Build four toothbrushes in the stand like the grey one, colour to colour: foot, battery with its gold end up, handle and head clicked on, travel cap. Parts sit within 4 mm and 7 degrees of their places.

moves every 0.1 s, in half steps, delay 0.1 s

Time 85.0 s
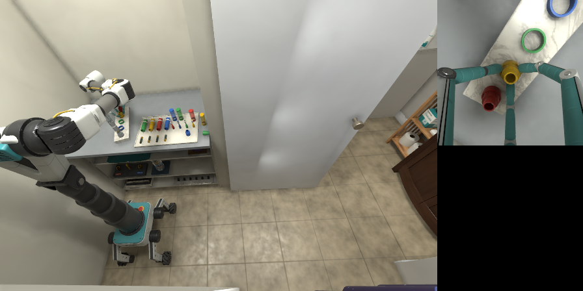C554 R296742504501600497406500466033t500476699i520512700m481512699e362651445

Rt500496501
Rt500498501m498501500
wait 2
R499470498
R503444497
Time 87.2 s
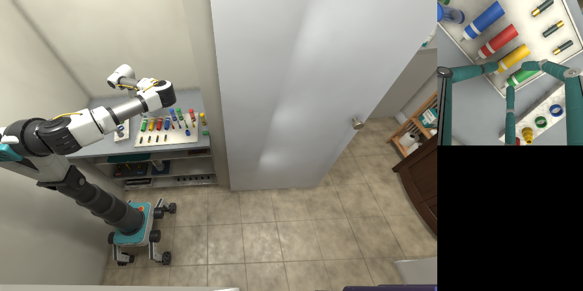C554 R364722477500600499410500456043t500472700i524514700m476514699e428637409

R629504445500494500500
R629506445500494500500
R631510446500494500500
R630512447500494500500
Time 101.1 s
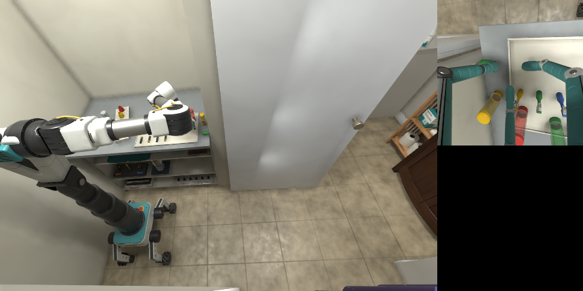C554 R438733450525597498419522555043t500472700i524514699m476514699e445631369

R591544493
R557528496
hold
hold
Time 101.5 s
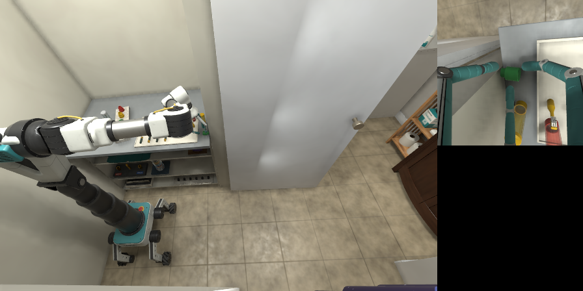C554 R450739449525597498421522557043t500472700i524514699m476514699e446631368

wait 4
R497496499
hold
hold
Rt500504502i496498502m490506502
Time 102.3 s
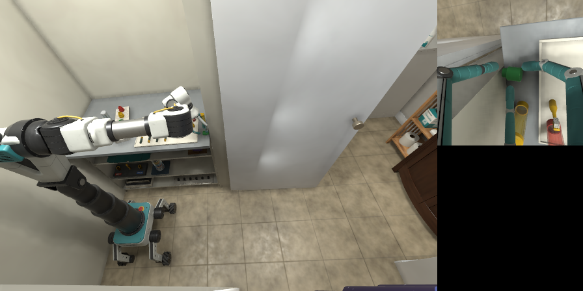C554 R450740449525597498420522557043t500472700i524514699m476514699e446631368

hold
Rt500505501i496497502m491505501
Rt500508499i494496500m493504499
Rt500508499i493496499m493504499
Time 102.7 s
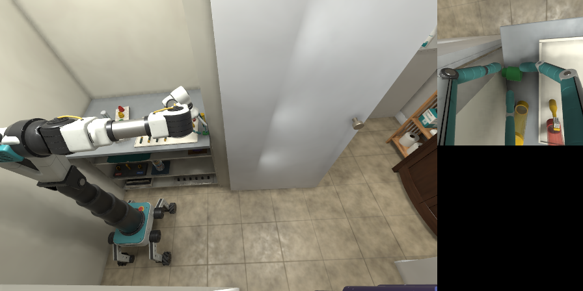C554 R450740449525597498420522557043t500479701i519511701m464520700e446631368

Rt500508499i492496499m493504499
Rt500508499i493496499m494504500
Rt500507499i493496499
hold
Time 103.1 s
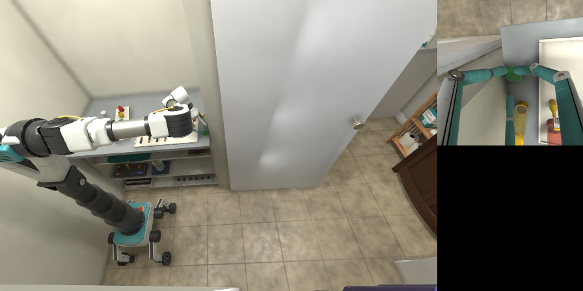C554 R450740449525597498420522556036t500489700i511506700m457525700e446631368

hold
hold
R498512496
R499530494501502497500
R499546494e497510517
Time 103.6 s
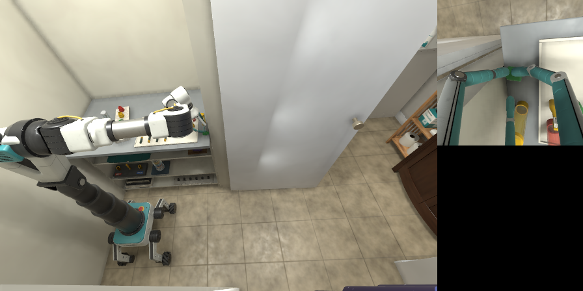C554 R450741449525597498421522557033t500492700i507505700m456526700e446632368

R498550496e495510519
R498542501
R498532505
hold
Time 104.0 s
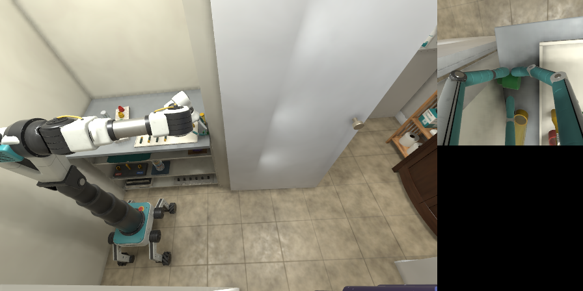C554 R450748449526596498421523557033t500492700i507505700m456526700e445633370

hold
hold
hold
Rm509495499
R499498498
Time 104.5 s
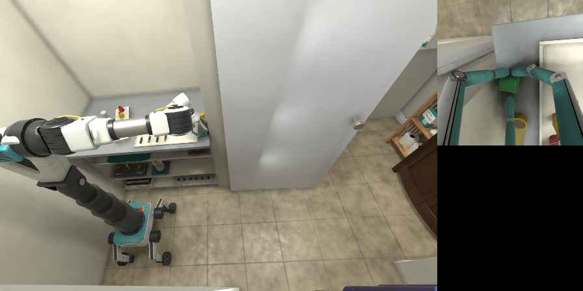C554 R450750450526596498421523557032t500492700i507505700m456526700e445634372

Rm508495500
Rm506496500
Rm506496500
Rm506496500
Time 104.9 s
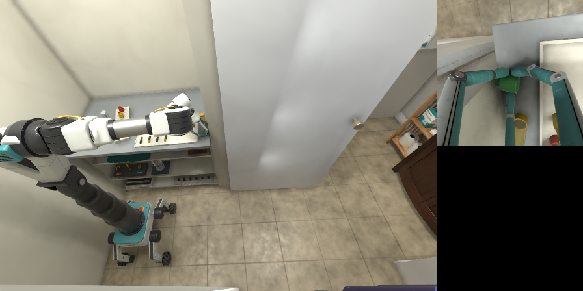C554 R451751450526596498421523557024t500492700i507505700m467519699e445634372

Rm506497500
Rm506497500
Rm506497500
Rm506497500
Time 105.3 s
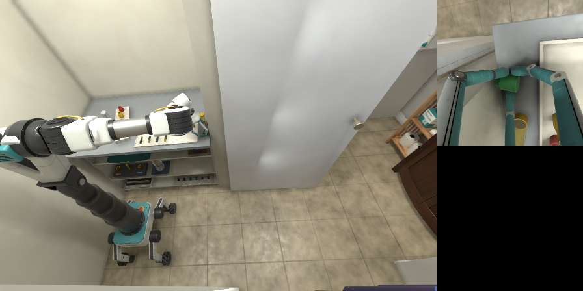C554 R451751450526596498421523557021t500491700i508504700m471517700e445634372

Ri498501500m507496499
Ri498502499m509495498
Ri497502499
hold
R492488497
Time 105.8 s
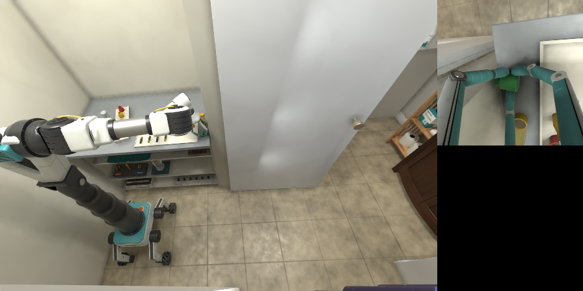C554 R451751450526596498421523557021t500491700i508504699m472516700e445634372

R481470497
R463454496500506500500
R444448496500516500500
R426452496500524500500
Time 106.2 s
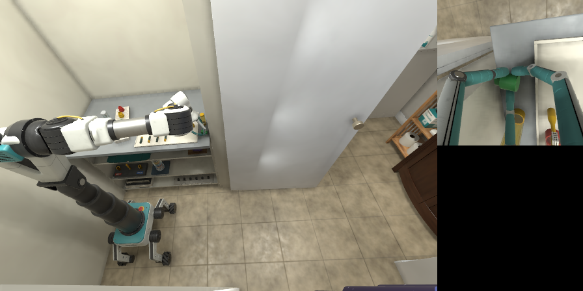C554 R447746449526596498422522559021t500491700i508504699m472516700e445633371

R413460497500532500500
R406468496500538500500
R404476495498542501500
R404482495498542501500
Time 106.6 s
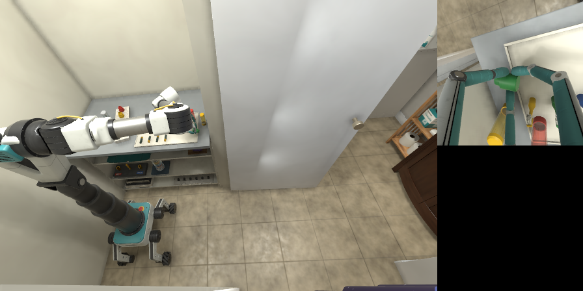C554 R432740449525597492436522574021t500491700i508504699m472516700e444634375

R403492493498540501500
R403500493500538500500
R405512492500534500500e484514544
R418522493500526500500e485516540
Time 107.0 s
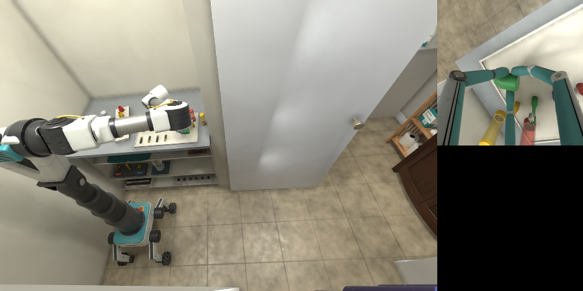C554 R416740447522597487454522586021t500491700i508504699m472516700e442637382

R441530495
R463528496
R481518497
R492508497501500502500
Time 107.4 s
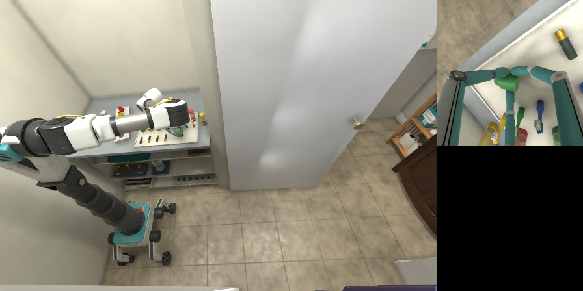C554 R408745447521596485460523589021t500491700i508504699m472516700e439640387

R497500499
R499498498
hold
hold
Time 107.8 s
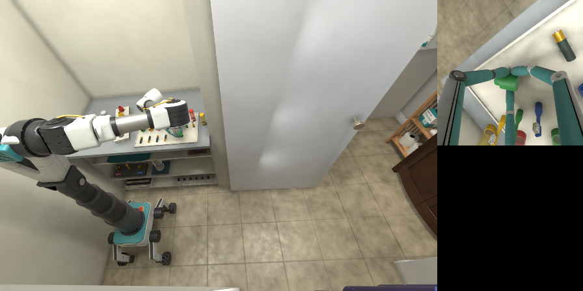C554 R408745447521597485460522589021t500491700i508504699m472516700e439640387

hold
R499506503496500491500
R498514505492498486500
R496518506492498486500
R497516503495500489500
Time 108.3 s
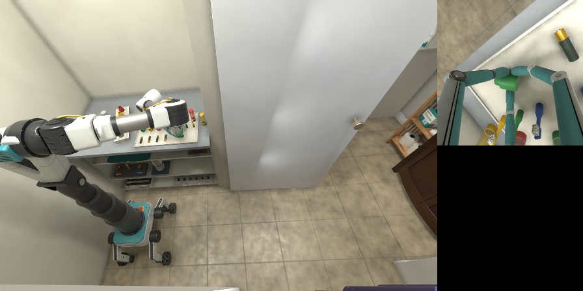C554 R408747448526595482460527588021t500491700i508504699m472516700e437642391

R497510499
hold
hold
hold
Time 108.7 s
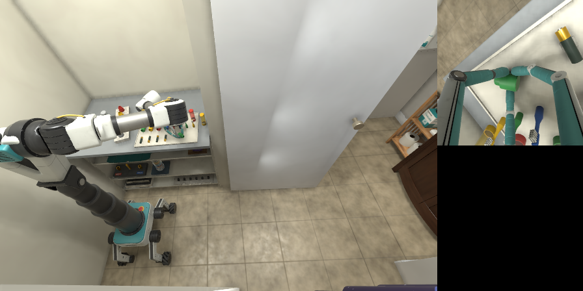C554 R408748448528594481461529588021t500491700i508504699m472516700e436643393

hold
Ri498501500m491505501
hold
Ri497501501m491505501
Ri500499500m493504500
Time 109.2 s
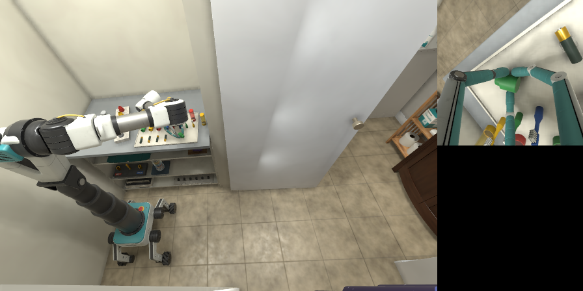C554 R408748448528594481461529588026t500492700i507505699m464521701e436643393

Rm495503499
Rm496503499
Ri501500500m496502499
hold
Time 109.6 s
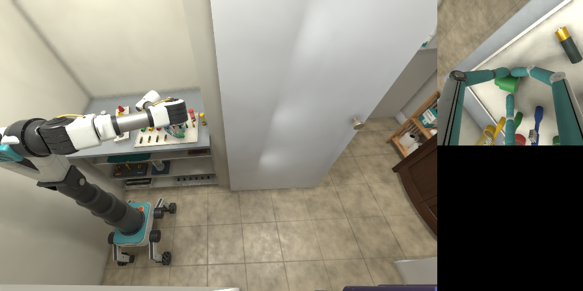C554 R408748448528594481461529588031t500492700i507504699m458525700e436643393

hold
hold
R498470495501498502500
R497446493503492507500
R500432491511478524500
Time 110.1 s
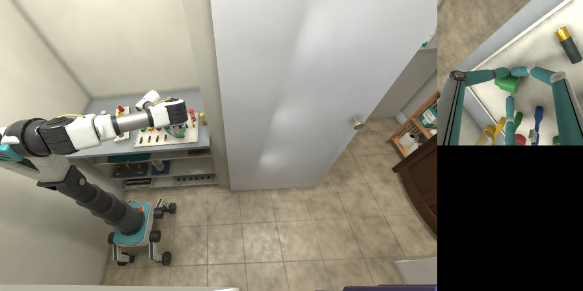C554 R408747448528594482461529587032t500492700i507504699m456525700e437642391

R506436489519462538500
R514446492528448549500
R519456494533440551500
R521462497540438550500
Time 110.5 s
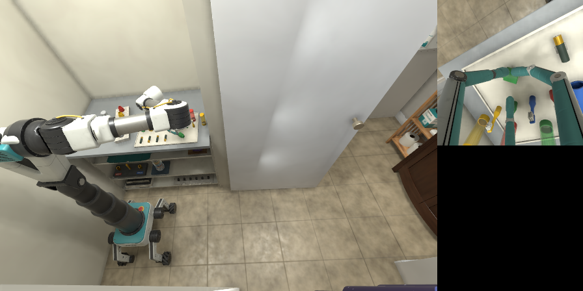C554 R408737448510599496439509579033t500492700i507504700m456525700e445632372

R524466500543438547500
R528472503548438544500
R531478506553440540500
R533492510555446535500
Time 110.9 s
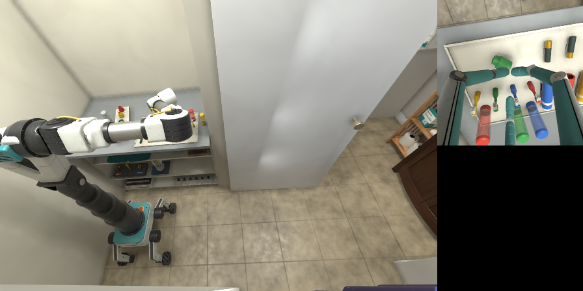C554 R411732449481596519418474550033t500492700i507504700m456525700e447624353

R533504510555452530500
R526520510547462523500
R518534507538472516500
R509532505524482509500
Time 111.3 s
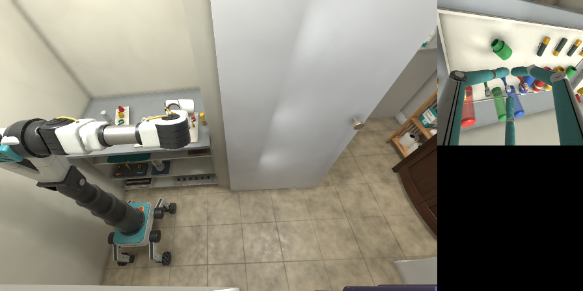C554 R415733452458583537415450517033t500492700i507504700m456525700e447622348

hold
R497506499
hold
hold
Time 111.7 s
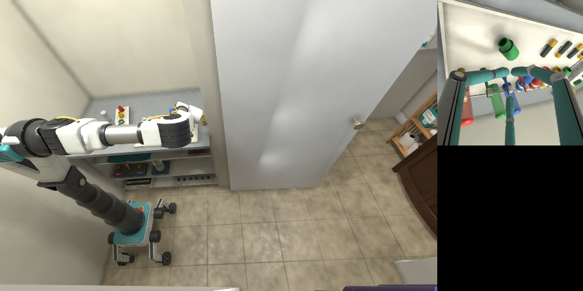C554 R416736453453579541416446508033t500492700i507504700m456525700e447623349

hold
Ri503502499m509495499
R497498497502500499500i505503500m506497501
Ri506503500m505498501
Ri507504501m504498501
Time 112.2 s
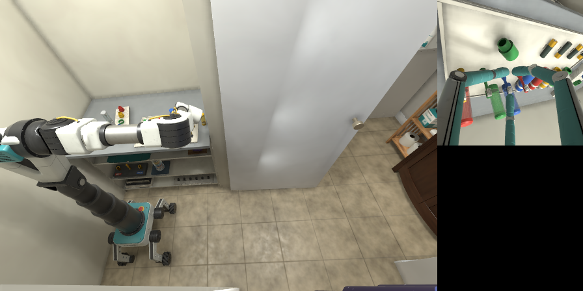C554 R415736453454579541416446508031t500492700i511506699m462522700e447623349

Ri507504501m505497501
Ri507504501m505497501
Ri507504501m505497501
Ri506504501m506496500
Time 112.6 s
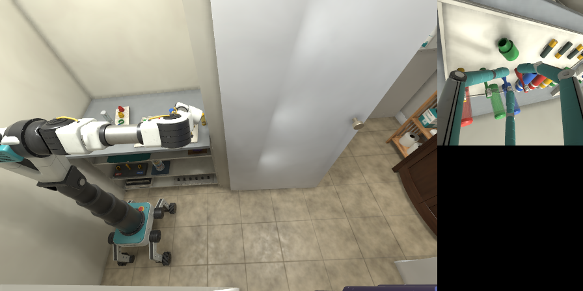C554 R415737453454579541416446508033t500492700i518511700m466520701e447623349

Ri506504500m506496500
Ri506503500m507496500
Ri506503500m506496500
Ri506503500m506496500
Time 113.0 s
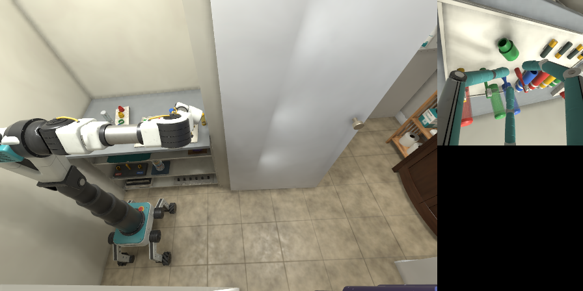C554 R415737453454579541416446508033t500492700i527516701m475514702e447623349

Ri506504500m507496499
Ri506504500m507496499
R500506500500498500500i506504500m507496499
R504522505501494497500i506503499m506497499
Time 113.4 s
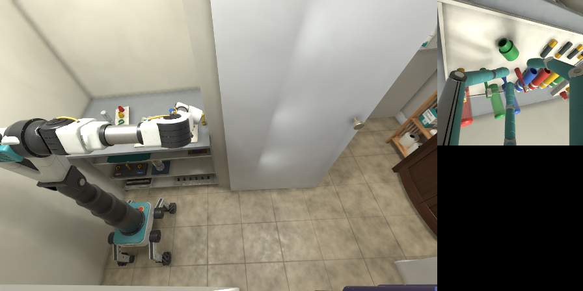C554 R415737453454579541416446508032t500492700i534520701m483509701e447623350

R506540508i506503499m506497499
R502554505i506503499m506497499
R500556500i505503499
R495546493
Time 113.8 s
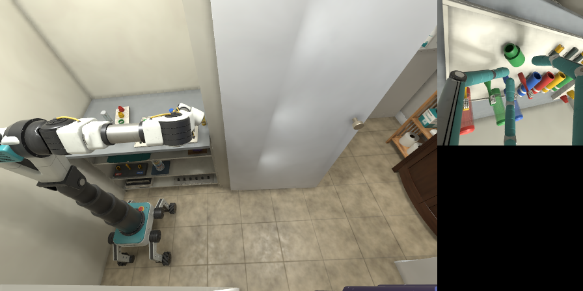C554 R417744454453579540415447505032t500492700i542524700m491505700e447626355

R494530492i502501500
R493514494
hold
hold
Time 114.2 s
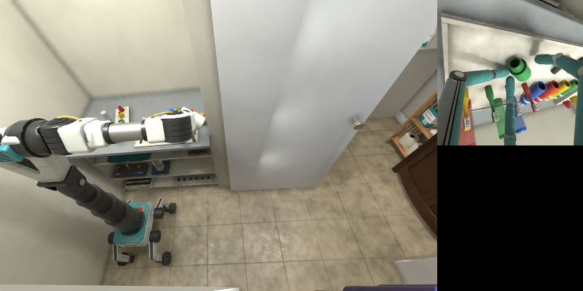C554 R416749453453579540415447505033t500492700i545526699m492505699e447627357

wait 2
R497496499
Ri492495500
hold
Ri492496500
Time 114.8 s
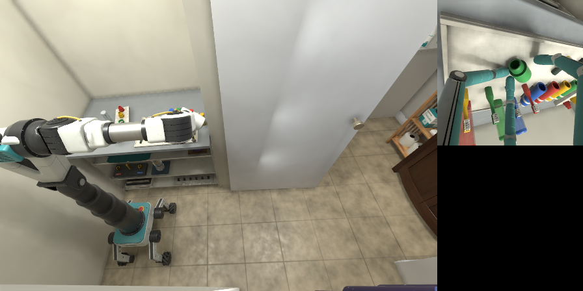C554 R416749453453579540415447505029t500492700i539522699m492505699e447627358

Ri493496500
Ri494496500
Ri494496500
Ri494497500
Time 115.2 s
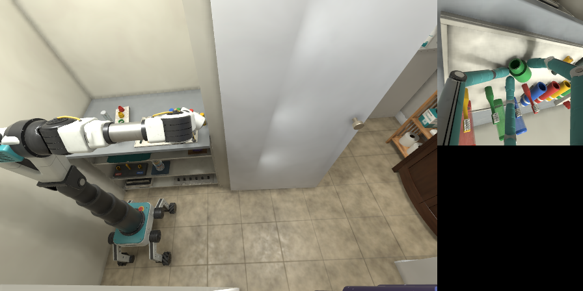C554 R416749453453579540415447505024t500492700i532518700m492505699e447627358

Ri494497500
Ri494497500
Ri493496500m501500500
Ri493495499m502500500
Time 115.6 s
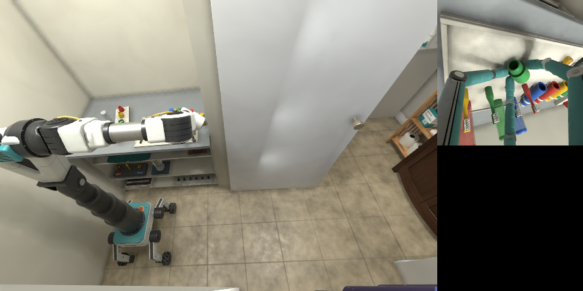C554 R416749453453579540415447505021t500491700i528517700m492504700e447627358

Ri492494498
Ri492494498m504500500
hold
hold
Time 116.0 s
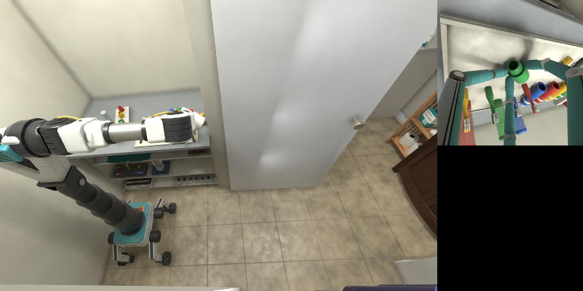C554 R416749453453579540415447505021t500491700i528516700m492504700e447627358

R497484497
R497472497
R497460497
R497460497
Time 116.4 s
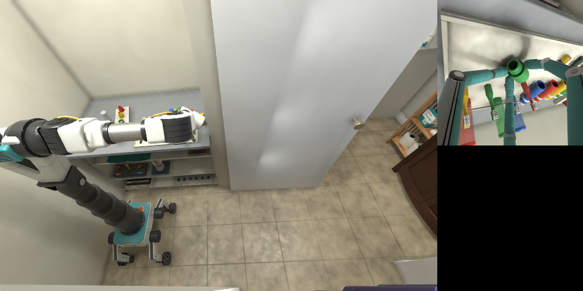C554 R416746453453579540415447505021t500490700i528515700m492503700e447626356

R497470499
hold
hold
R497494499
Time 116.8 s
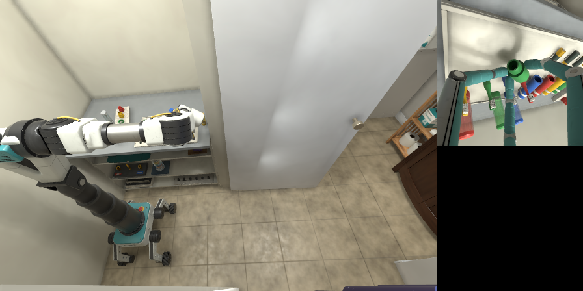C554 R416743453453579540415447505021t500490700i528515700m492503700e447625354

hold
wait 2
R482468499497506508500
R464440503494516516500
R438414508488528527500e501488467
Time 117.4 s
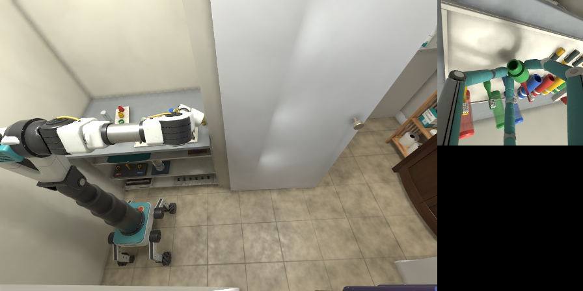C554 R415741454452578540416446507021t500490700i528515700m492503700e447624352

R413406512480536535500e501490469
R393408519471542543500
R381416522462544547500
R372428526455544551500
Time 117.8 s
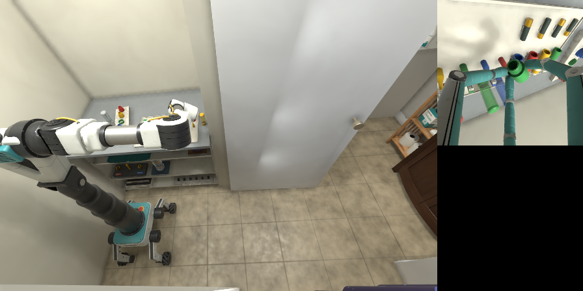C554 R401726456446573542432433530021t500490700i528515700m492503700e447623349

R369440530448544551500
R368450532444544551500
R370458533439544549500
R372464532434542544500
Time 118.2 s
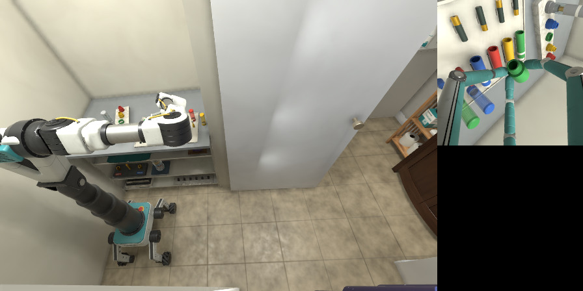C554 R380716461436567537465431563021t500490700i528515700m492503700e447625357

R375470533431542542500
R377476534428540536500
R378484536425540533500e481524600
R379488538423540530500
